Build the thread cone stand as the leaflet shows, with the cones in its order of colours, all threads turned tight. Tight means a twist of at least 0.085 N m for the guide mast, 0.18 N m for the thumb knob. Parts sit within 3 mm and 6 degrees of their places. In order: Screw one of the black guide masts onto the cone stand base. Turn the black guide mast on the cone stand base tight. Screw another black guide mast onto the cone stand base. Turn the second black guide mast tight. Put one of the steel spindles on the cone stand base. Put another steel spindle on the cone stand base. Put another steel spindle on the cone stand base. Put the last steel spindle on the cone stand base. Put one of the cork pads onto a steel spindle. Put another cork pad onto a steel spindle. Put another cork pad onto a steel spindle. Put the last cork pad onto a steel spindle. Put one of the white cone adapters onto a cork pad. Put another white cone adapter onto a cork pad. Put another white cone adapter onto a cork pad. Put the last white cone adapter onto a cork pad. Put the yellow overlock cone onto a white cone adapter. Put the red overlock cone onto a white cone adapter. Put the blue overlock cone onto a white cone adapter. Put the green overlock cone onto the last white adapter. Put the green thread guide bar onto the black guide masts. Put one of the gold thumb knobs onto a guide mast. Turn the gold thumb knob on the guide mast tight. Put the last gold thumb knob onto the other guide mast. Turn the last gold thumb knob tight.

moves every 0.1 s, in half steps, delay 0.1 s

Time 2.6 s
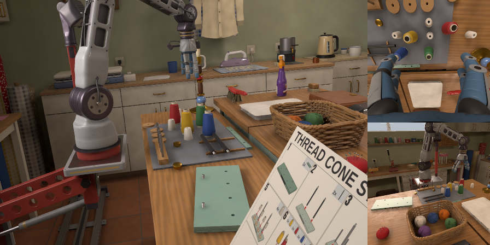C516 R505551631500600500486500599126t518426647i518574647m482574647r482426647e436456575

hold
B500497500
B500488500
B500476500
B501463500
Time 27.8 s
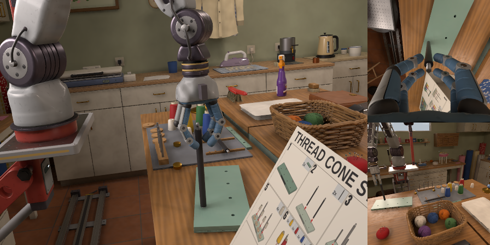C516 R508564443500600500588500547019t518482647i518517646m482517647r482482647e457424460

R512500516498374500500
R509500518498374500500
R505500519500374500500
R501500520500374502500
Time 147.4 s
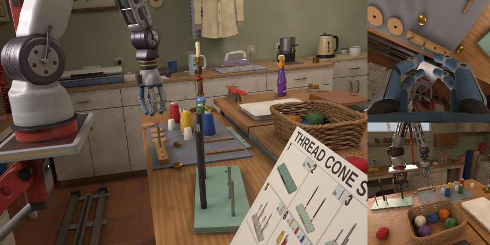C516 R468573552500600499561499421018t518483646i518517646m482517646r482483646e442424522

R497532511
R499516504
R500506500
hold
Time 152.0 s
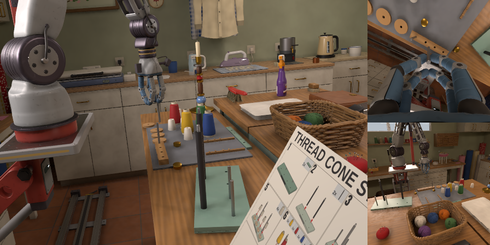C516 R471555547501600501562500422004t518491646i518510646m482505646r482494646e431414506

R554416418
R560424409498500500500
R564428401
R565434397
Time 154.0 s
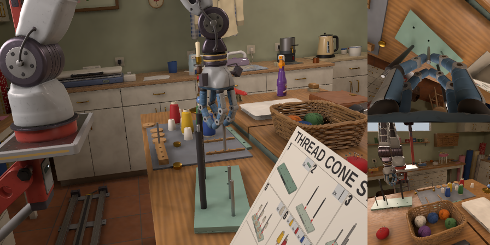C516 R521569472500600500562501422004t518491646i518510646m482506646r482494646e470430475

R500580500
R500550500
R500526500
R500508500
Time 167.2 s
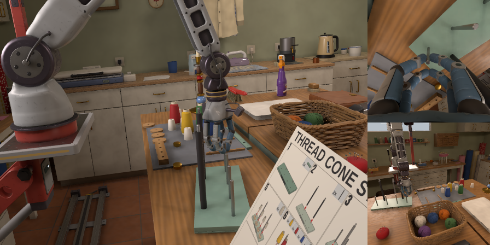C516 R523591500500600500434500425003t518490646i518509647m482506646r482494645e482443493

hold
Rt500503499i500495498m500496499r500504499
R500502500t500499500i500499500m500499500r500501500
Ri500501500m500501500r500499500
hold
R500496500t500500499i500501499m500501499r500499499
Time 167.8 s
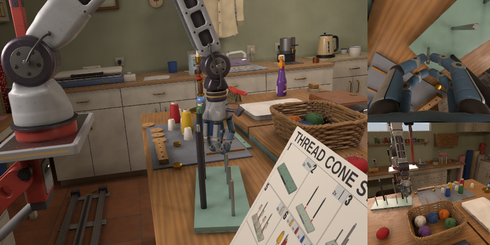C516 R523591500500600500434500425006t518489646i518511647m482508646r482493646e482443493

R500490500t500499500i500501500m500501500
R500470500t500495500i500505500m500505500r500495500
R500446500t500491501i500509500m500510501r500490501
R500414500t500489500i500511500m500513501r500486501
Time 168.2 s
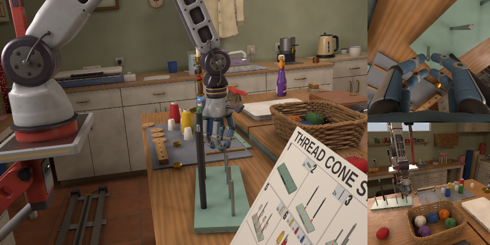C516 R523586500500600500434500425016t518484647i518515647m482512646r482488646e479439492

R500390500t500489500i500511500m500514501r500486501
R499376502t500489500i500511500m500513500r500486500
R497378505500496502500t500489500i500511500m500513500r500487500
R493388512500492502500t500489500i500512500m500512500r500488500
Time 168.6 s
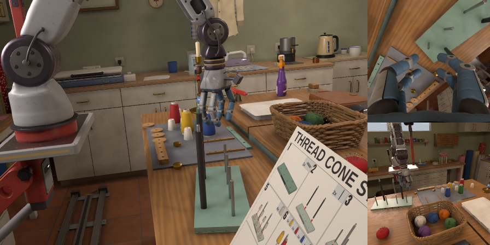C516 R522562500500600500434501425043t518469647i518529647m482528647r482472647e463426490

R488404519500486502500t500492500i500509500m500510500r500490500
R481432532498478500500t500496500r500494500
R474458544498470500500
R462490561500458500500
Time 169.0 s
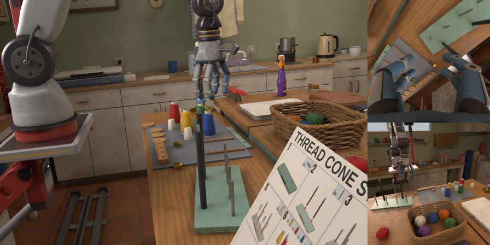C516 R519547506500600500446500416059t518462647i518537647m482537647r482463647e452419490

R454514573500450500500
R449538585500442502500
R444550590500438502500
R441562595500434500500
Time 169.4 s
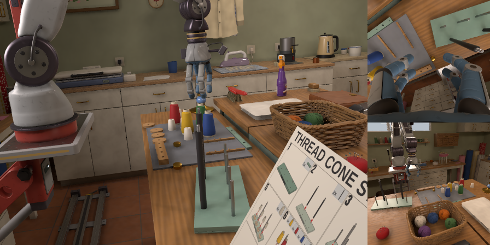C516 R507555525500600500487499401059t518462647i518537647m482538647r482462647e451420498

R438566598502432500500
R438568600502430500500
R438568600500432502500
R438568600500432500500
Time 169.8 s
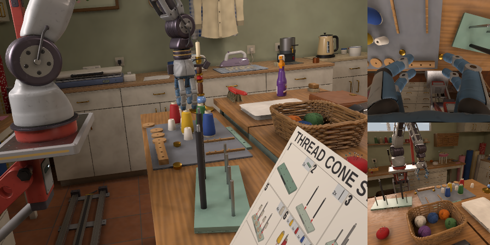C516 R496567542500600499529499404059t518462647i518537647m482538647r482462647e453425513

R438568600502432500500
R436568599502432501500
R438568600500432502500
R438568600500432500500
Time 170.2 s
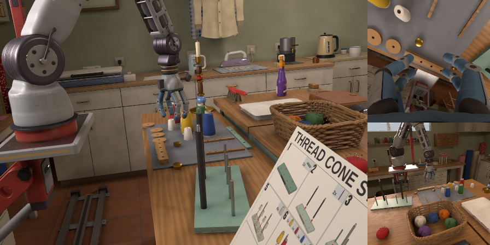C516 R484580562500600499570500429059t518462647i518537647m482538647r482462647e453434530

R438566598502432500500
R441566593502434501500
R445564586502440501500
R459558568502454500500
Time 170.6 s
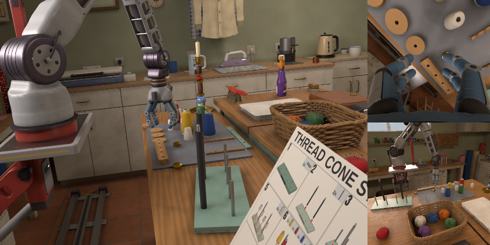C516 R472594581500600499594500467059t518462647i518537647m482538647r482462647e449446547

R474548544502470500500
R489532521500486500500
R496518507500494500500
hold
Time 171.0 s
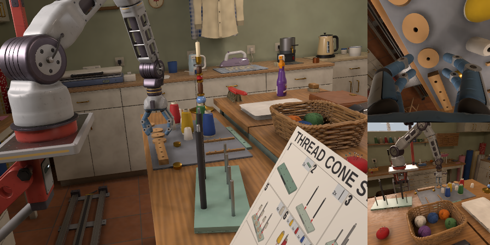C516 R468601587500600499598500481059t518462647i518537647m482538647r482462647e448452554

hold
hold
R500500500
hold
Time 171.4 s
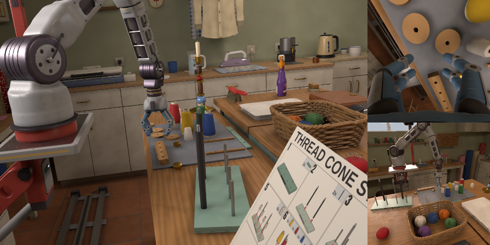C516 R468601587500600500598500481059t518462647i518537647m482538647r482462647e448452554

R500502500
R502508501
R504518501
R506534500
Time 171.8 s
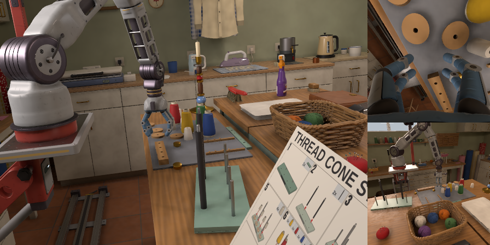C516 R469604587500600500598500481059t518462647i518537647m482538647r482462647e449454554

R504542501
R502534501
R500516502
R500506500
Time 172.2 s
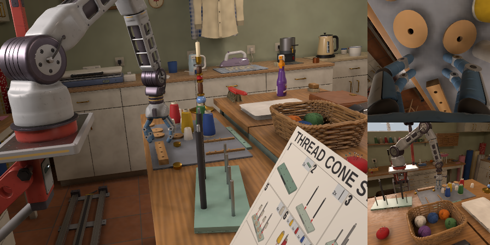C516 R469609587500600500598500481059t518462647i518537647m482538647r482462646e451459557

Ri500501500
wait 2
R500496498i500501500
R500488498
R500468500
R500452500
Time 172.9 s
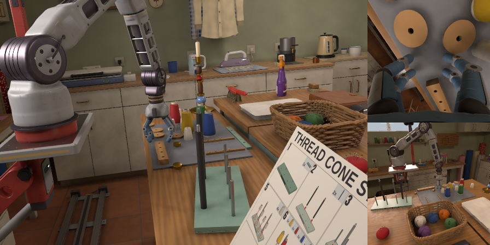C516 R469605587500600500598500481060t518462647i518538647m482538647r482462646e450456556

R500456500
R500476500
R500496500
R500504500
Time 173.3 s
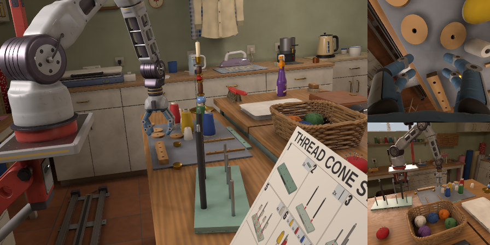C516 R469601587500600500598500481060t518462647i518538647m482538647r482462646e449452553

hold
hold
hold
R507488504500486500500
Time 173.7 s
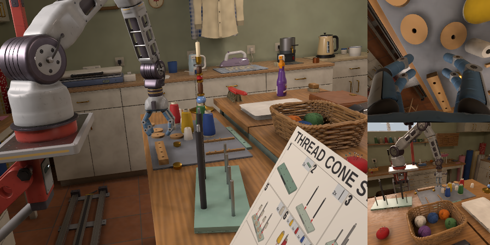C516 R469601587500600500598500481060t518462647i518538647m482538647r482462646e449452553

R517474512500468500500
R534450522500434500500
R547432530500404500500
R551418532500388500500
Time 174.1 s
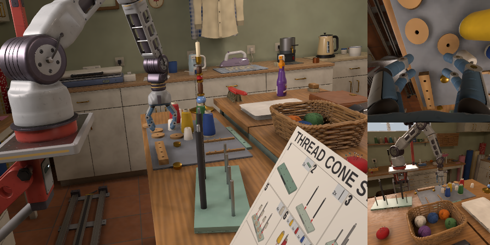C516 R475592591500600500597500522060t518462647i518538647m482538647r482462646e449448550

R549418529500384500500
R539420525498386500500
R530426519498390500500
R522440513500400500500
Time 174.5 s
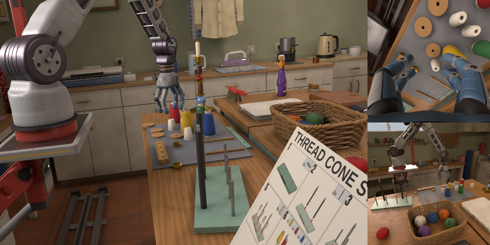C516 R483576596500600500553500585060t518462647i518538647m482538647r482462646e448443545

R516460508500410500500
R507494504500428500500
R503526503500444498500
R502562501500462500500
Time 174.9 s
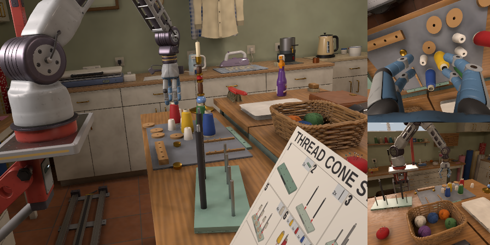C516 R486575597500600500500500600060t518462647i518538647m482538647r482462646e449442544

R500586500500474500500
R500602500
R498602500500494500500
R500586502
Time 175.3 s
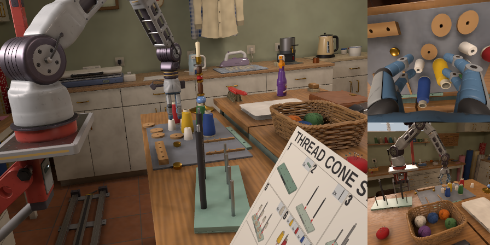C516 R486592597500600500491500600060t518462647i518538647m482538647r482462646e454453551

R500562500
R500534500
R500518500
hold
